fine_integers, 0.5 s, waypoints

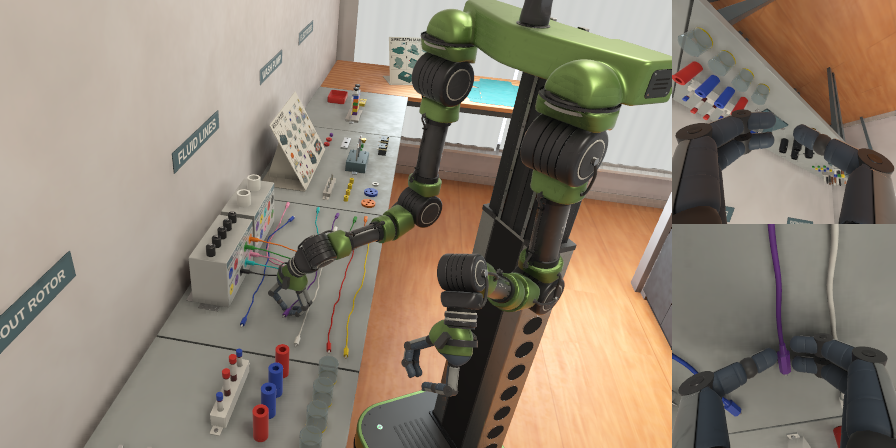R 490 -188 853, 9 7 -99, -69 72 -1, 13, tips 0 -15 130, 12 14 131, -12 15 131. L 398 337 1088, 47 -6 -88, -16 97 -15, 17, tips 0 18 129, 12 -16 130, -12 -16 130. Base. Camera 865 930 1895, -35 -77 -53, -93 37 7
48980,-18818,85273,-11298,28075,492,1261,0,-1530,12965,1151,1420,13092,-1152,1463,13063,39820,33733,108804,-2697,26436,-1503,1724,0,1786,12927,1151,-1647,13013,-1151,-1648,13013,0,0,0

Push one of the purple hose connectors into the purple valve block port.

49005,-18800,84935,-11294,28061,483,0,0,-378,12369,1152,376,12696,-1152,455,12712,39822,33726,108805,-2695,26433,-1502,1764,0,1793,12914,1151,-1675,13027,-1152,-1675,13027,8,-4,0
